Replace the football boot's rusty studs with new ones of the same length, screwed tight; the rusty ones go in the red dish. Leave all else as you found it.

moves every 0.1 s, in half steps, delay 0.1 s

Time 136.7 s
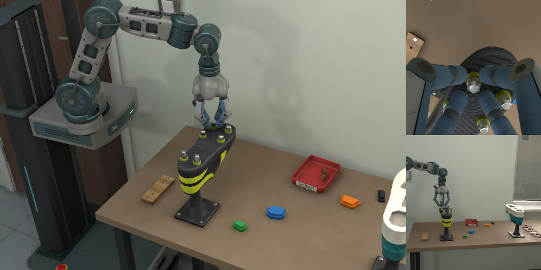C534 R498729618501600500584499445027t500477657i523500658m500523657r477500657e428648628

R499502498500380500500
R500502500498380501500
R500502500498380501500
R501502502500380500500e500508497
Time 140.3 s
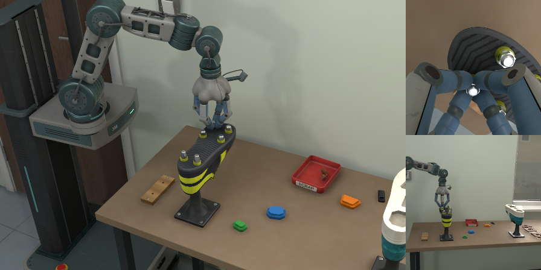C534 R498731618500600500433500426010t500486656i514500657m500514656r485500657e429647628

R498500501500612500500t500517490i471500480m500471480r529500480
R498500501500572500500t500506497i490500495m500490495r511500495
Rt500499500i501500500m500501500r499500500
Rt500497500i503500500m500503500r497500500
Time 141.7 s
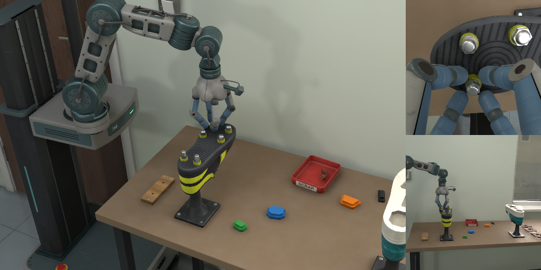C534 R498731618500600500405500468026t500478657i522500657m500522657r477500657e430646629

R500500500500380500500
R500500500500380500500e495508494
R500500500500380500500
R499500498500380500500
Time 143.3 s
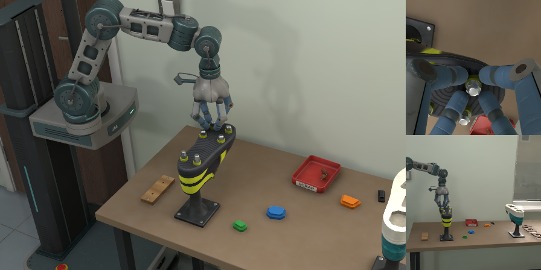C534 R498731618500600500572500569027t500478657i523500657m500523657r477500657e428649627

R500500500500380500500
R500500500500378500500e497508497
R500500500500378500500
R500498500500380500500t500504500i496500500m500496500r504500500
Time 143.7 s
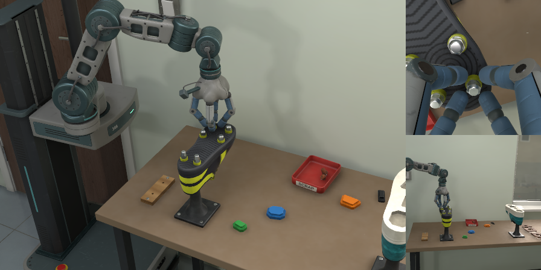C534 R498731618500600501491499600027t500478657i523500657m500523657r477500657e428650627

R501500502499380498500
R500500500499388498500i496500500r504500500
R497498500500428500500t500504500i495500500m500496500r504500500
R500500500500482500500t500504500i495500500m500496500r504500500
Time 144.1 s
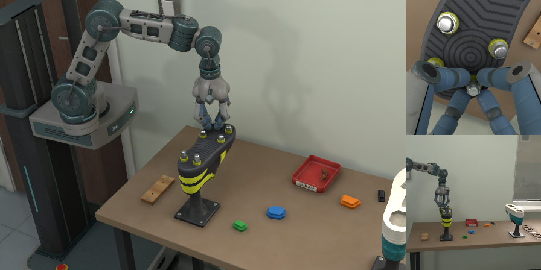C534 R498731618500600500428500569019t500481657i519500657m500520657r481500657e428650627

R501500502500546500500t500504500m500496500r504500500
R500500500500596500500t500499500i500500501m500499500r499500500
R500502500500616500500t500509495i485500492m500486493r514500492e499504498
R500502500500620500500t500518488i471500480m500473482r528500481
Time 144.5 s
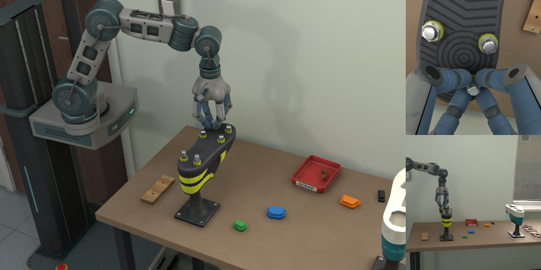C534 R498731618500600500462500593015t500483657i517500658m500517657r483500658e428649627

R500500500500622500500t500525483i461500469m500464472r538500472
R500500500500622500500t500523485i463500471m500465474
R500500500500622500500t500522486i464500472r536500473
R500498500500620500500
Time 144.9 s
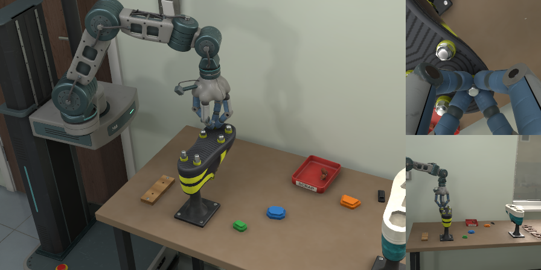C534 R498731618500600500558500581009t500486655i514500656m500515656r485500656e428649627

R500498500500620500500
R500500500500622500500
R500500500500622500500e499506498
R500500500500620500500
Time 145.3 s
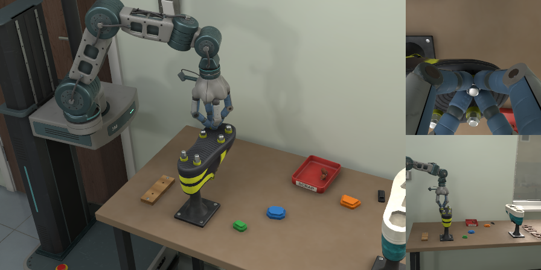C534 R498731618500600500600500505009t500486655i514500656m500515656r485500656e428649628

R500500500500620500500
R502500499500622500500
R500500500500622500500
R500500500500620500500
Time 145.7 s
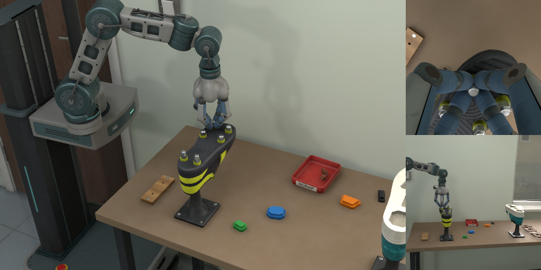C534 R498731618500600500574500433009t500486655i514500656m500515656r485500656e429649628

R499500498500620500500
R499500498500622500500
R499500498500622500500
R499500498500620500500
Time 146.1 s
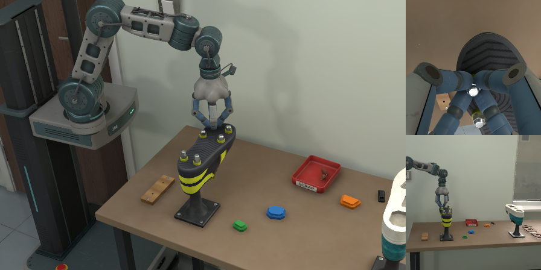C534 R498731618500600500483500401009t500486655i514500656m500515656r485500656e429647628

R499500498500620500500e499502498
R499500498500620500500
R499498498500622500500
R500500500500614500500t500516490i471500480m500473482r528500481
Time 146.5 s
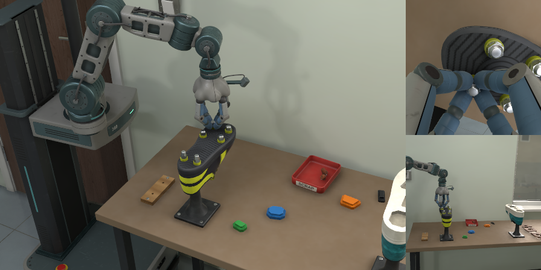C534 R498731618500600500419500442009t500486655i514500656m500514656r485500656e429647628

R500500500500572500500t500506497i489500494m500490495r510500495
Rt500499500i501500500m500501500r499500500
Rt500497500i503500500m500503500r497500500
Rt500496500i504500500m500504500r496500500
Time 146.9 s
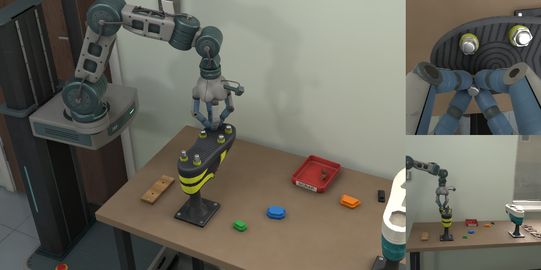C534 R498731618500600500402500482014t500484656i517500657m500517656r483500657e430647629

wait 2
Rt500498501i503500500m500502500r498500500
Rt500497501i503500500m500503500r498500500
Rm500503501r498500501
Rt500497501i502500501r498500501
hold
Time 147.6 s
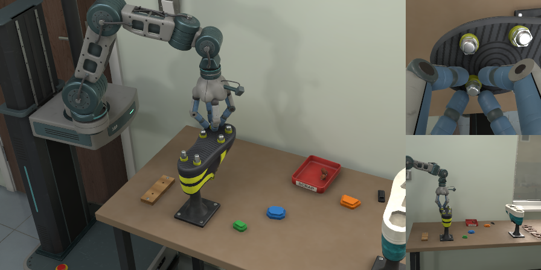C534 R498731618500600500402500481026t500478657i522500657m500522657r478500657e430647629

hold
R500498500500452500500
R500498500500402500500
R500500500500380500500
R499500498500378500500
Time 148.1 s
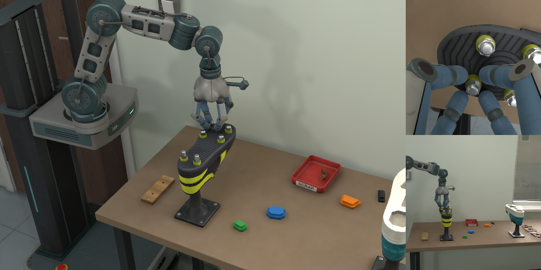C534 R498731618500600500420500439026t500477657i523500658m500522657r478500657e430647629

R498500501500378500500e496506495
R498500501500380500500
R500500500500380500500
R500500500500380500500
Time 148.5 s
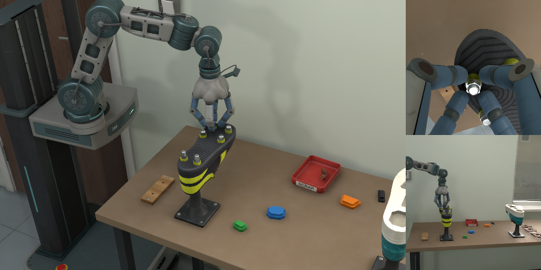C534 R498731618500600499509499400026t500477657i523500658m500522657r478500657e429648628

R500500500500380500500
R499500498500380500500
R500500500500378500500
R500500500500378500500e499508496
